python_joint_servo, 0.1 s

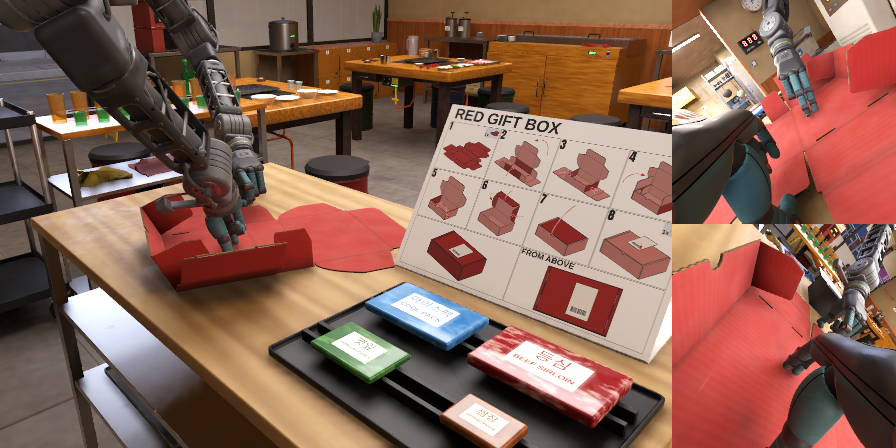R joints -23 74 -41 112 104 -16 -106, 210 -282 834, 23 3 -97, 1 100 3, 96, tips 15 -15 121, 23 105 125, 6 106 125, -10 41 66. L joints 34 34 -100 96 45 -1 -13, 265 -62 837, 6 -39 -92, -12 91 -40, 29, tips 16 -16 107, 16 -77 107, 6 -44 74, -10 -40 66. Torso joints 531. Base. Camera 156 -1242 1262, 23 90 -37, 97 -25 -1
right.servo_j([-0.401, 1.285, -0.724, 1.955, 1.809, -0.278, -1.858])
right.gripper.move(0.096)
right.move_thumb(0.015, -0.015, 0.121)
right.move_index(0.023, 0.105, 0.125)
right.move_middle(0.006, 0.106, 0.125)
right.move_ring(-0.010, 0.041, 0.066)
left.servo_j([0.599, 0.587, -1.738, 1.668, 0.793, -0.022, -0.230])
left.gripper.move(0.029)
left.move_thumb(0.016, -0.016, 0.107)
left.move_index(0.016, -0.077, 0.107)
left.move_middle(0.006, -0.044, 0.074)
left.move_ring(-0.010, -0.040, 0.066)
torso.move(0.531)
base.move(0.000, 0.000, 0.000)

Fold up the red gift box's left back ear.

right.servo_j([-0.385, 1.259, -0.748, 1.926, 1.758, -0.270, -1.832])
right.gripper.move(0.090)
right.move_thumb(0.019, -0.008, 0.123)
right.move_index(0.025, 0.091, 0.128)
right.move_middle(0.006, 0.107, 0.126)
left.servo_j([0.620, 0.585, -1.763, 1.668, 0.804, 0.035, -0.224])
left.gripper.move(0.025)
left.move_thumb(0.014, -0.019, 0.106)
left.move_ring(-0.010, -0.040, 0.065)
torso.move(0.530)
